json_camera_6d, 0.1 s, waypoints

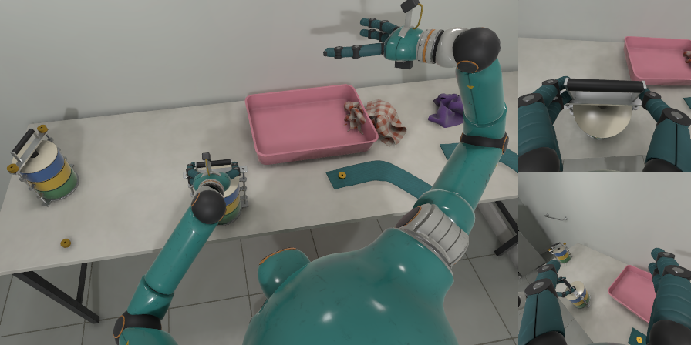R 191 -280 722, -75 -31 58, 64 -56 53, 126, tips 0 -75 146, 12 74 147, -12 74 147. L -123 -14 942, -7 -37 93, 99 -10 4, 94, tips 0 56 146, 12 -55 147, -12 -55 147. Base. Camera 987, 0 -59 -81
{"right": {"position": [0.191, -0.280, 0.722], "rotation": [-0.163, -0.771, -0.615, 0.639, -0.558, 0.529], "gripper": 0.126, "thumb": [0.000, -0.075, 0.146], "index": [0.012, 0.074, 0.147], "middle": [-0.012, 0.074, 0.147]}, "left": {"position": [-0.123, -0.014, 0.942], "rotation": [-0.075, -0.924, -0.374, 0.994, -0.097, 0.040], "gripper": 0.094, "thumb": [0.000, 0.056, 0.146], "index": [0.012, -0.055, 0.147], "middle": [-0.012, -0.055, 0.147]}, "base": [0.000, 0.000, 0.000]}

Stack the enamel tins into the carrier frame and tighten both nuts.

{"right": {"position": [0.191, -0.280, 0.721], "rotation": [-0.161, -0.771, -0.616, 0.641, -0.556, 0.529], "gripper": 0.126, "thumb": [0.000, -0.075, 0.146], "index": [0.012, 0.074, 0.147], "middle": [-0.012, 0.074, 0.147]}, "left": {"position": [-0.125, -0.018, 0.945], "rotation": [-0.075, -0.923, -0.378, 0.994, -0.098, 0.041], "gripper": 0.079, "thumb": [0.000, 0.033, 0.146], "index": [0.012, -0.036, 0.147], "middle": [-0.012, -0.038, 0.148]}, "base": [0.001, 0.000, 0.000]}
